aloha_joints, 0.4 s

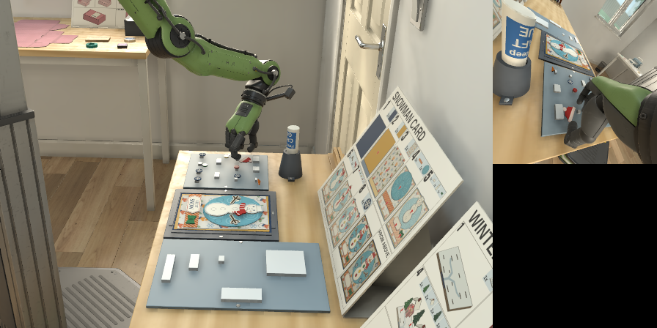R joints 22 16 47 -106 156, 366 -363 8, -4 -1 -100, -97 -22 4, 25, tips 16 19 106, 17 75 108, 6 44 74, -10 40 66. Torso joints 854. Base. Camera -565 -1287 645, 64 63 -45, 71 -71 2
[0.389, 0.282, 0.812, -1.858, 2.717, 0.26, 0.016, 0.019, 0.106, 0.017, 0.075, 0.108, 0.006, 0.044, 0.074, -0.010, 0.040, 0.066, 0.854, 0.000, 0.000, 0.000]

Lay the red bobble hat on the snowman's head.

[0.410, 0.279, 0.733, -1.795, 2.717, 0.26, 0.016, 0.019, 0.106, 0.017, 0.075, 0.108, 0.006, 0.043, 0.074, -0.010, 0.040, 0.066, 0.854, 0.000, 0.000, 0.000]
